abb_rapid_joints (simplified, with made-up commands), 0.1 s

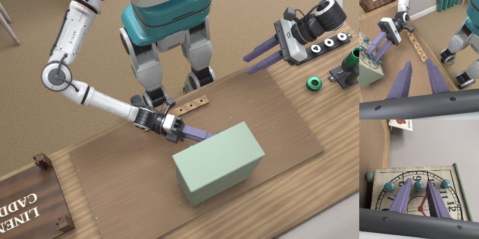R joints 58 50 -98 95 -99 -38 -96, 589 -102 143, 74 66 13, 1 -20 98, 35. L joints 81 40 -62 89 -61 90 -56, 448 74 264, -23 -63 -74, -94 34 0, 35. Torso joints 355. Base. Camera 888 -368 1147, -38 18 -91, 44 90 -1
T_ROB_R: MoveAbsJ [57.8,50.5,-97.7,94.9,-98.6,-38.3,-96.3], v10, fine, tool0;
T_ROB_R: g_MoveTo 34.6;
T_ROB_L: MoveAbsJ [80.8,39.6,-62.4,88.9,-60.9,89.6,-56.4], v10, fine, tool0;
T_ROB_L: g_MoveTo 34.6;
Set_torso [355.2];
Set_base [0.0,0.0,0.0];

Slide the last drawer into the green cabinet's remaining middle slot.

T_ROB_R: MoveAbsJ [57.0,55.2,-98.1,100.4,-98.7,-37.2,-99.0], v300, fine, tool0;
T_ROB_L: MoveAbsJ [80.8,39.6,-62.3,89.0,-60.9,89.6,-56.4], v10, fine, tool0;
